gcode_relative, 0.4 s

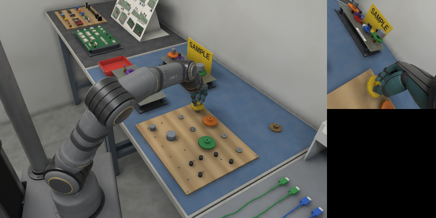R 513 231 44, 0 0 -100, 87 50 0, 9, tips 13 28 105, 20 49 105, 6 50 106. Base. Camera 180 -505 669, 20 74 -64, 97 -25 1

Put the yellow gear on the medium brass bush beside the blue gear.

G91 G1 X-51.5 Y42.4 Z35.2 A0.0 B0.0 C0.0 S0.0
